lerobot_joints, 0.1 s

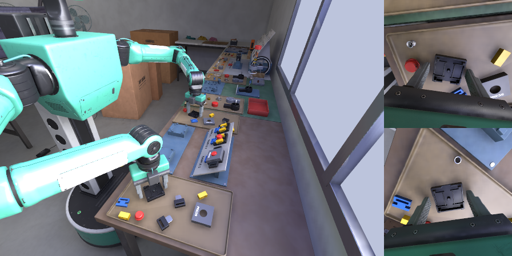R joints 81 55 -95 116 -100 82 -73, 503 -252 18, 0 0 -100, 71 71 0, 74. L joints 73 62 -86 119 77 -85 132, 489 296 17, 1 1 -100, 97 -26 0, 74. Torso joints 565. Base. Camera 720 -558 521, -23 79 -57, 96 29 3
{"right_j1.pos": 81.1, "right_j2.pos": 54.9, "right_j3.pos": -94.7, "right_j4.pos": 116.4, "right_j5.pos": -100.2, "right_j6.pos": 81.7, "right_j7.pos": -72.7, "right_grip.pos": 67, "left_j1.pos": 73.1, "left_j2.pos": 61.7, "left_j3.pos": -85.8, "left_j4.pos": 118.6, "left_j5.pos": 77.2, "left_j6.pos": -84.6, "left_j7.pos": 132.0, "left_grip.pos": 67, "t1.pos": 565.2, "forward.pos": 0.0, "left.pos": 0.0, "turn_left.pos": 0.0}

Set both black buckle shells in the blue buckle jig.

{"right_j1.pos": 81.0, "right_j2.pos": 54.9, "right_j3.pos": -94.7, "right_j4.pos": 116.4, "right_j5.pos": -100.2, "right_j6.pos": 81.7, "right_j7.pos": -72.7, "right_grip.pos": 31, "left_j1.pos": 73.1, "left_j2.pos": 61.7, "left_j3.pos": -85.7, "left_j4.pos": 118.6, "left_j5.pos": 77.3, "left_j6.pos": -84.6, "left_j7.pos": 132.0, "left_grip.pos": 31, "t1.pos": 565.1, "forward.pos": 0.0, "left.pos": 0.1, "turn_left.pos": 0.0}
